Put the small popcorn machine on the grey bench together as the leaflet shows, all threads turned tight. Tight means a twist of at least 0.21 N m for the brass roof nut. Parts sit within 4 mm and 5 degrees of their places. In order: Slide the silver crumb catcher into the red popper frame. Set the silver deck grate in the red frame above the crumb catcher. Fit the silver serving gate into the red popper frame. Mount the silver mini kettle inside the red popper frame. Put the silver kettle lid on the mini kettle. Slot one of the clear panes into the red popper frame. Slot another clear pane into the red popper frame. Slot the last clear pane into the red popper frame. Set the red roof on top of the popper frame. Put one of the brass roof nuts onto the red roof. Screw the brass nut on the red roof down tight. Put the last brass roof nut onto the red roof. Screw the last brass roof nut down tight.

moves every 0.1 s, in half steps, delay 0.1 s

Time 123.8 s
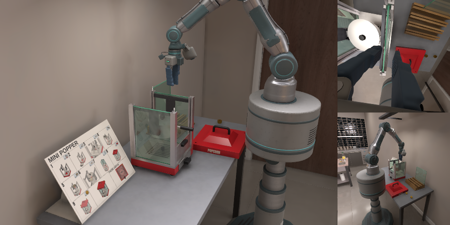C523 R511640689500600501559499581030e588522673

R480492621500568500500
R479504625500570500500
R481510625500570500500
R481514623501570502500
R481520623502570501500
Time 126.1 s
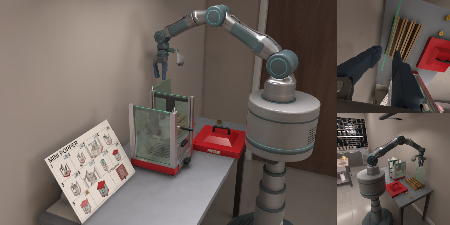C523 R496658763500600500587500452030e569558712

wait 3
R500508500
R497520503
R495534504
R495540504
R498542501
R500536500
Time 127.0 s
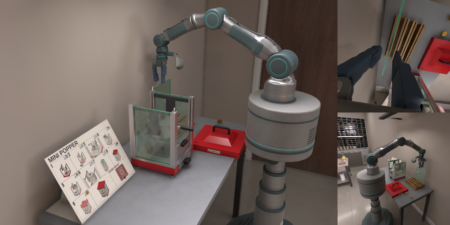C523 R494665763500600500587500452030e567562714

R500522500
R496508501
R498500501
hold
hold
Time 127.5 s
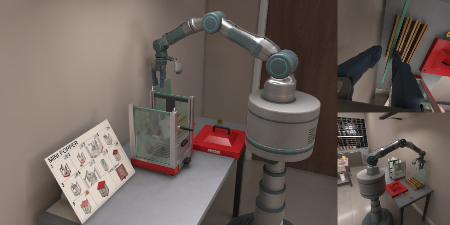C523 R493671764500600500587500452030e565566715

R502496499501500502470
hold
hold
hold
hold
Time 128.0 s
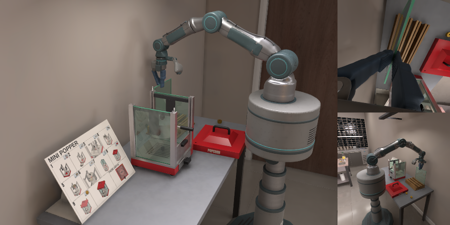C523 R493671764499600500587501452003e565566715

R502498499500500500500
R502490499
R502476499
R502454499
R504436499
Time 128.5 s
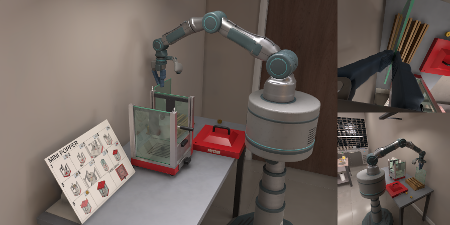C523 R493670764500600500587500451003e566566715

R504436499
R502452499
R502472499
R502488499
hold
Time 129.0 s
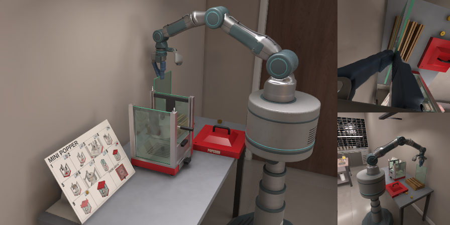C523 R493657764499600500587501451003e568560713

hold
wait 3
R503480497
R506460492
R510436478
R515420466502500499500
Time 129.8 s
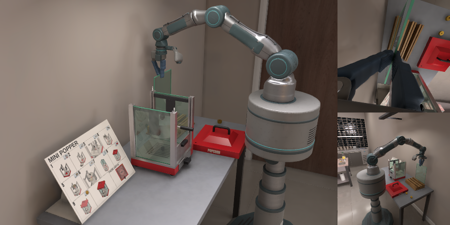C523 R493654763499600500587501451003e569558712

R519402451
R521392439501500498500
R523388430
R523388430501498498500
R520388429501496498500
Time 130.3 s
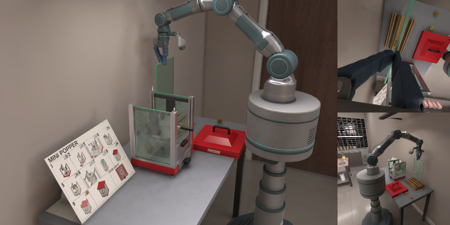C523 R498630750500600501587500451003e577541702

R518386430501496498500
R514386429501496498500
R512386429501494498500
R510388430
R509392434500496500500
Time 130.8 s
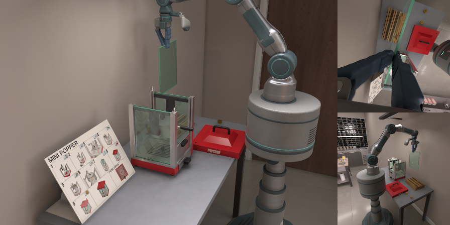C523 R502601732502600503589499455003e586528689

R510408445500496500500
R510426455502496499500
R506448471
R505466482
R504482493
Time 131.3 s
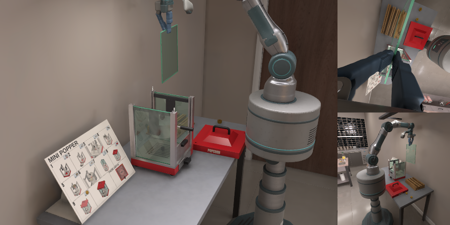C523 R503580718503600504590499457003e590523682

hold
hold
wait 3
R506496500
R507496502
hold
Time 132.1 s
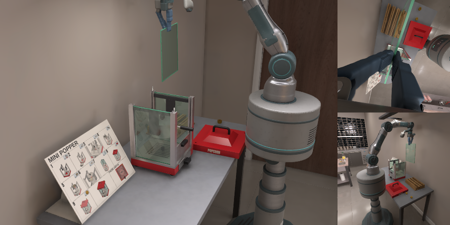C523 R503578717503600504590499457003e590523682

hold
hold
hold
B497506500
B493517500
B488529500
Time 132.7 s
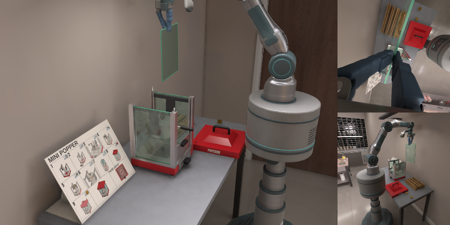C523 R503578717503600503590499457003e590523681

B483540500
B478549500
B476555500
R501496498 B475559500
B474560500
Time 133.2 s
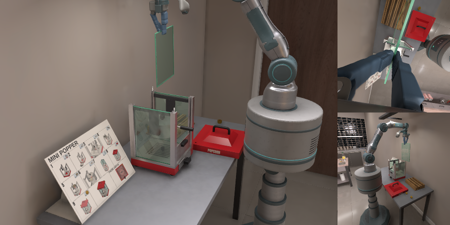C523 R496578691503600504590499457003e584522658

B474559500
B476555500
B479548500
B483539500
B488528500
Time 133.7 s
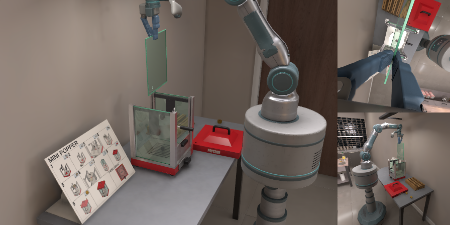C523 R487578660503600504590499457003e575523628

B494516500
hold
hold
hold
hold
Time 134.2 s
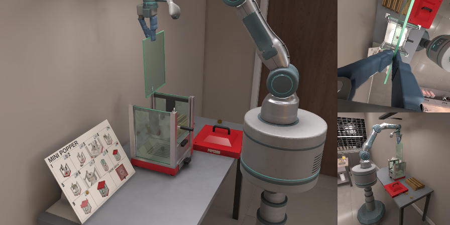C523 R485578656503600503590499457003e572523620

hold
hold
hold
hold
hold
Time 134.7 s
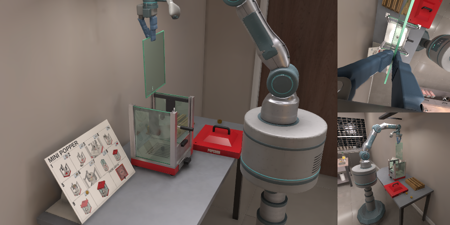C523 R485578655503600504590499457003e572523620

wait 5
R493492504
R481488508500498500500
R465488515
R451492519
R448504520
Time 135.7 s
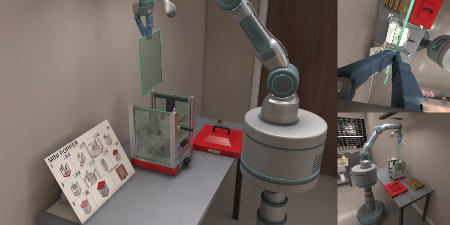C523 R479576657503600503591499458003e567527622

R451516519
R467528514
R482534510
R495528504
R502518501
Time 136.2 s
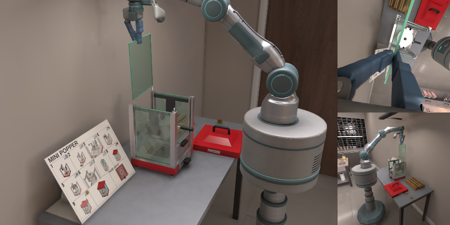C523 R469583661503600503591499458003e554538626

R504508501
hold
hold
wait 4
R504498499500502500500
R504502499
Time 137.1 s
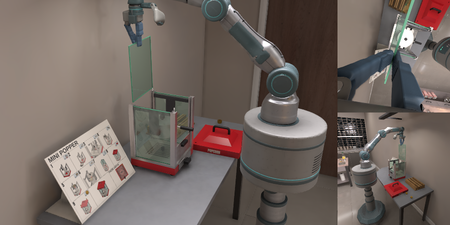C523 R469586661503600503591499458003e554538626

R504506499
R504504501
R506502500
R506504500
R504504499
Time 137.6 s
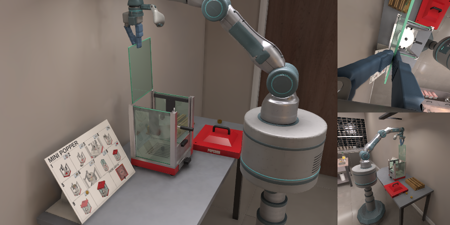C523 R468587661503600503590499457003e555538626

R503502497
R503502495
R503500495
R503502497
R504504499
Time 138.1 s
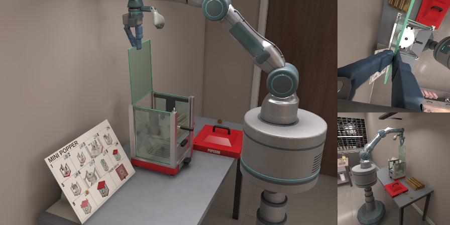C523 R468589660503600503590499457003e555538626

R504506501
R504504501
R504502501
hold
hold
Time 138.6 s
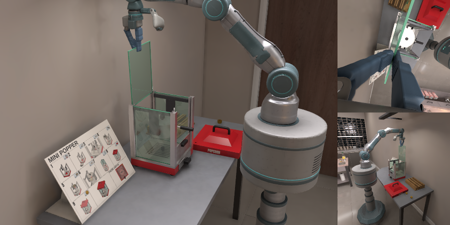C523 R468591660503600503590499457003e555537626

hold
R507508504499500502500
R509524510497500503500
R512534511495500504500
R510538512
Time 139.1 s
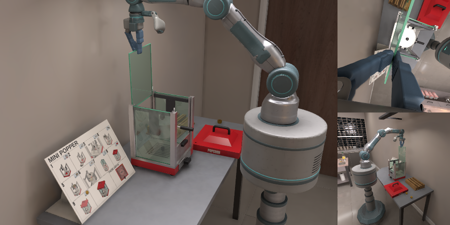C523 R469595662501600501590499457003e556536626

R509550508498500501500
R506566505
R504580501
R504586501500500500500
R504586499
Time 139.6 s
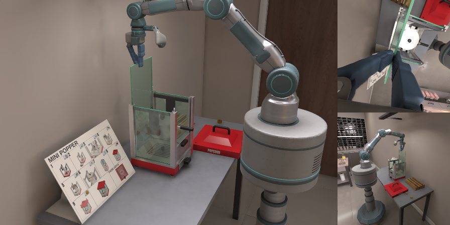C523 R469613663501600500590499457003e557536627

R504586501
R504588499
R504590499
R504588499
R504586501
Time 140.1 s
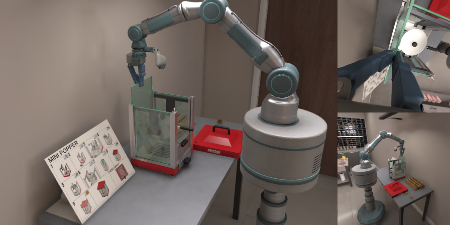C523 R469638663501600499590499457003e553541629

R504572501
R504558501
R504540499
R504528499
R502520499
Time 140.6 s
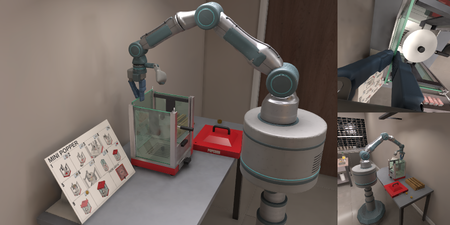C523 R469655663501600499590499457003e548547631

R502516501
R502508501
hold
hold
R504498499500500500511
hold
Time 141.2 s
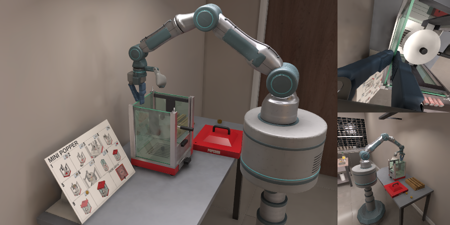C523 R469658663501600500591499457003e547549632

hold
hold
hold
hold
hold
R502496501
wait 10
R504486501
R506474500501500502500
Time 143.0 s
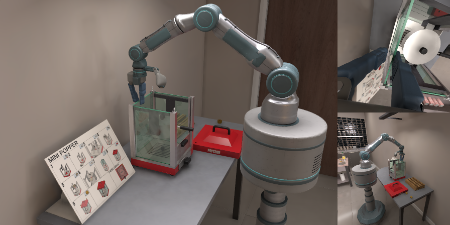C523 R469659663501600500591499457017e547549632

R508456500
R508444500500502500500
R514440504500512500500
R522442510500526500513
R537452520500544500500
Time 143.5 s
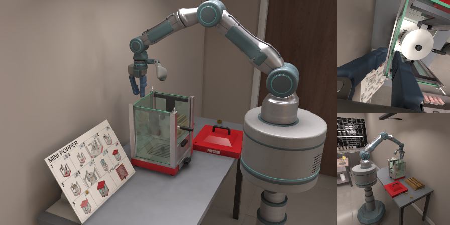C523 R470648663500600500589500454017e551544630

R550462527498558501500
R555474529498568501500
R557484531500570500500
R557492531499572498500
R559496530500572500500
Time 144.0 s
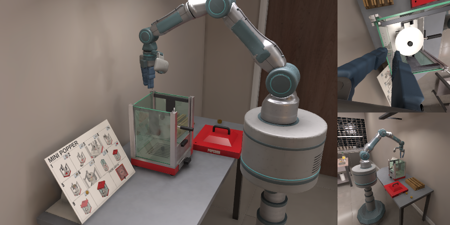C523 R482639670499600499554500416017e560535632

R559500530500572500500
R559502530500572500500
R557504531500572500500
R557506531500572500500
R557510529500572500500
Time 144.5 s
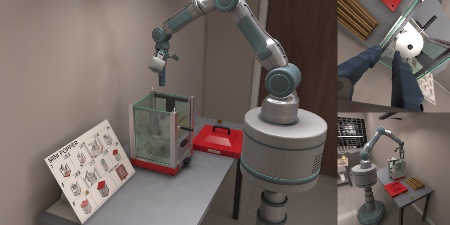C523 R497640678499600499490499400030e569530634

R559512528499572498500
R559514528499572498500
R557518529500572500500
R554522528500570500500
R554526526500566500500
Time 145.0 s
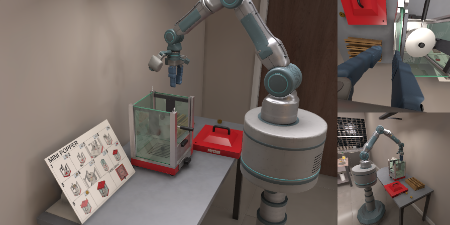C523 R511644686498600499431498428030e575527638

R551530524502566499500
R551534524502568499500
R553536522499570498500
R553540522499570498500
R551542522502572499500
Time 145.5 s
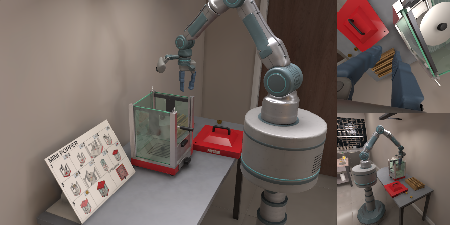C523 R525653693498600500402498483030e579527643

R550542520502572499500
R549540519500572500500
R548542519500572500500
R547544517499572498500
R545544518501572498500
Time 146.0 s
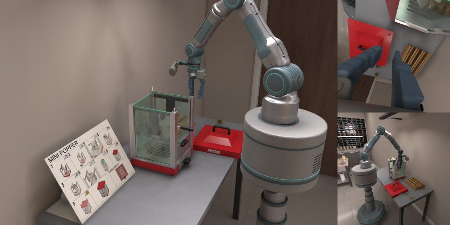C523 R538665699498600500412498547030e581530650

R545544518502572499500
R544544516500572500500
R544546516500572500500
R544548516499574498500
R544552516499572498500
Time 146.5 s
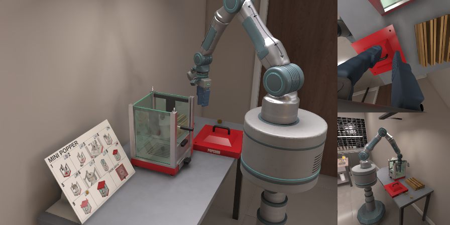C523 R550678704498600500460499592030e582536659

R544554516502572499500
R542558515502568499500
R538558514500560500500
R528556510500548500500
R521550506502534499500
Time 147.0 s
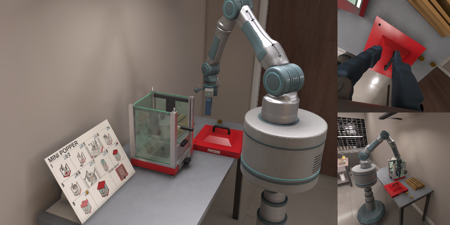C523 R561693708499600500522500597030e584545669

R511538503501520498500
R506526498
R501512498500502500500
hold
hold
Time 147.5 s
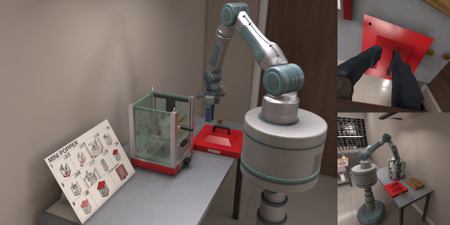C523 R563703710499600500539500592030e583552675

hold
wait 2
R499498496
R496498495
hold
hold
